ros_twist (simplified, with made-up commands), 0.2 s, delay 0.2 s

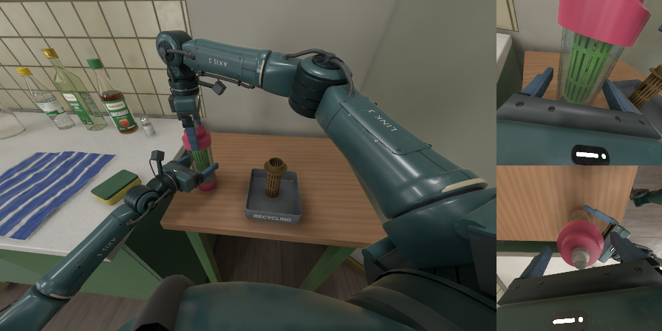R 564 -51 212, 0 0 -100, -97 23 0, 110. L 566 -53 110, 59 -80 -12, -80 -60 1, 93. Base. Head -22 41. Camera 108 -32 467, 70 -28 -66, -37 -93 0

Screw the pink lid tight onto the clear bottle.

right_twist: {linear: {x: -0.067, y: -0.021, z: 0.167}, angular: {x: 0.00, y: 0.00, z: 0.00}}
right_gripper: {position: 0.110}
left_twist: {linear: {x: -0.103, y: 0.142, z: 0.024}, angular: {x: 0.00, y: 0.00, z: 0.00}}
left_gripper: {position: 0.110}
cmd_vel: {linear: {x: 0.000, y: 0.000}, angular: {z: 0.00}}
head: {pan: 0.00, tilt: 0.00}
